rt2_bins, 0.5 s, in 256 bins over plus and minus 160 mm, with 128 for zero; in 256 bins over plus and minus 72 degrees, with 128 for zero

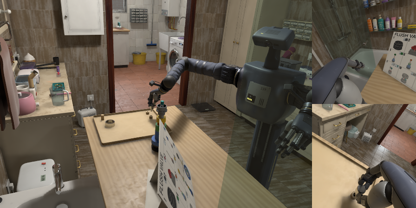R 446 -497 98, 21 -4 -98, -18 -98 0, 15, tips 15 31 124, 23 63 126, 6 60 126, -10 40 61, -21 40 55. L 529 341 291, 41 -26 -88, -83 -51 -23, 96, tips 15 13 123, 24 -105 124, 6 -106 125, -10 -40 66, -21 -39 59. Base. Camera 1275 635 727, -55 -73 -40, -81 59 4

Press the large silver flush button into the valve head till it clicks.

0 156 182 199 128 128 159 255 128 130 127 128 127 127 128 127 127 128 128 126 127 129 126 128 128 128 128 128 128 0 128 128 128 128 128 128 128 128 128 128 128 128 128 128 128 128 128 128
